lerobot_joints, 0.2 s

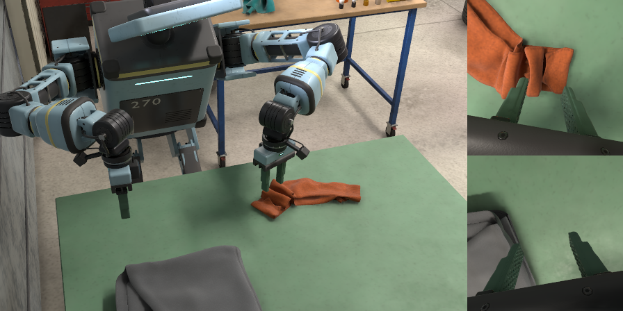R joints 133 33 -89 83 95 -95 -36, 597 -194 164, 9 -1 -100, -99 6 -9, 61. L joints 147 39 -120 101 107 -72 78, 531 213 84, 2 -2 -100, 40 -91 3, 45. Torso joints 351. Base. Camera 1702 -267 1091, -77 24 -59, 30 95 0
{"right_j1.pos": 132.9, "right_j2.pos": 33.0, "right_j3.pos": -89.5, "right_j4.pos": 82.9, "right_j5.pos": 94.7, "right_j6.pos": -95.1, "right_j7.pos": -36.3, "right_grip.pos": 55, "left_j1.pos": 146.6, "left_j2.pos": 39.0, "left_j3.pos": -120.1, "left_j4.pos": 100.6, "left_j5.pos": 107.3, "left_j6.pos": -72.2, "left_j7.pos": 77.7, "left_grip.pos": 41, "t1.pos": 350.7, "forward.pos": 0.0, "left.pos": 0.0, "turn_left.pos": 0.0}

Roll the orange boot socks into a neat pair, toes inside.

{"right_j1.pos": 132.9, "right_j2.pos": 33.0, "right_j3.pos": -89.5, "right_j4.pos": 82.9, "right_j5.pos": 94.7, "right_j6.pos": -95.1, "right_j7.pos": -36.2, "right_grip.pos": 55, "left_j1.pos": 144.9, "left_j2.pos": 34.9, "left_j3.pos": -120.3, "left_j4.pos": 97.3, "left_j5.pos": 107.4, "left_j6.pos": -72.7, "left_j7.pos": 80.9, "left_grip.pos": 41, "t1.pos": 350.7, "forward.pos": 0.0, "left.pos": 0.0, "turn_left.pos": 0.0}
